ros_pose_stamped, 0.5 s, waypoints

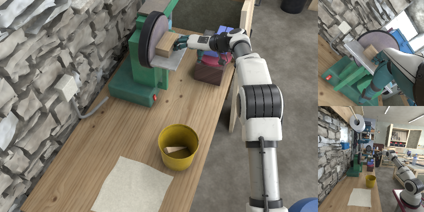R 706 -813 329, 42 -22 -88, 91 10 41, 96, tips 15 -13 123, 21 106 124, 4 106 125, -12 107 122. Camera 478 44 1111, 24 -56 -79, -93 -37 -2
pose: {position: {x: 0.7057, y: -0.8135, z: 0.3286}, orientation: {x: 0.669, y: 0.702, z: 0.068, w: 0.235}}
gripper: {position: 0.0960}
thumb: {thumb_x: 0.0151, thumb_y: -0.0126, thumb_z: 0.1229}
index: {index_x: 0.0207, index_y: 0.1059, index_z: 0.1240}
middle: {middle_x: 0.0040, middle_y: 0.1063, middle_z: 0.1255}
ring: {ring_x: -0.0125, ring_y: 0.1065, ring_z: 0.1219}

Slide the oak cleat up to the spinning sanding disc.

pose: {position: {x: 0.7059, y: -0.8134, z: 0.3285}, orientation: {x: 0.669, y: 0.702, z: 0.068, w: 0.234}}
thumb: {thumb_x: 0.0152, thumb_y: -0.0129, thumb_z: 0.1225}
index: {index_x: 0.0206, index_y: 0.1068, index_z: 0.1238}
middle: {middle_x: 0.0041, middle_y: 0.1068, middle_z: 0.1253}
ring: {ring_x: -0.0124, ring_y: 0.1065, ring_z: 0.1220}
